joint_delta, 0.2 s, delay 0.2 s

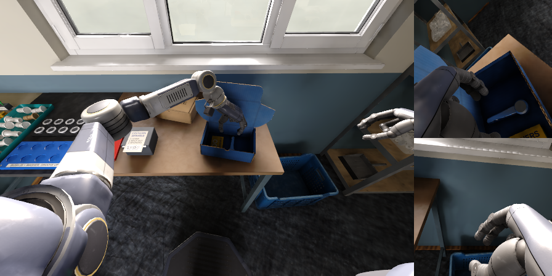R joints 73 64 -41 80 77 -84 8, 520 -442 216, 16 48 -86, 98 -18 9, 29, tips 14 25 124, 24 69 126, 6 69 125, -10 40 66, -22 39 59. L joints 20 82 -81 66 104 -67 -45, 548 -13 112, 0 0 -100, -8 100 0, 57, tips 14 -11 125, 23 -82 126, 6 -83 126, -10 -40 66, -21 -39 59. Torso joints 499. Base. Head 10 50. Camera 110 10 575, 63 11 -77, 17 -99 0

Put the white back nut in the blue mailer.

R500500500499500500500499t500500500i500500500m500500500r500500500l500500500 L715529455691408587779499t500500500i500500500r500500500l500500500 B500500500 E500500
